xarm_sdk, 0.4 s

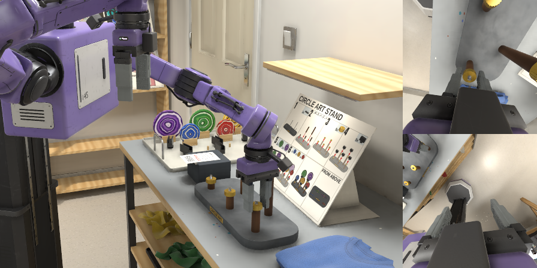R 335 -255 429, 0 0 -100, 0 -100 0, 94. L 564 -42 102, 0 0 -100, 75 66 0, 38. Base. Camera 707 -1243 665, -22 93 -30, 97 23 0
right.set_servo_cartesian([335.1, -255.1, 429.3, -180.0, 0.0, 0.0])
right.set_gripper_position(850)
left.set_servo_cartesian([564.0, -41.8, 101.9, -179.9, -0.1, 131.6])
left.set_gripper_position(346)
base.move(0.0, 0.0, 0.0)

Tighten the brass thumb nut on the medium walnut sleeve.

right.set_servo_cartesian([335.6, -255.3, 429.3, -180.0, 0.0, 0.0])
left.set_servo_cartesian([564.8, -41.9, 102.8, -179.9, -0.1, 191.5])
